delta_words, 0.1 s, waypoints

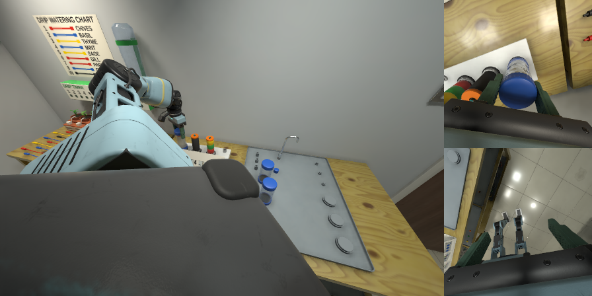R 292 260 -139, 0 100 0, 41 0 -91, 110. L -237 467 695, 1 100 0, -68 1 73, 57. Base. Head 66 39. Camera 608, 0 63 77, 100 0 0

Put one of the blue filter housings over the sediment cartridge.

R right 0 tipaway 0 L right 0 tipaway 1 cw 17 close 7 B500500500 E498500
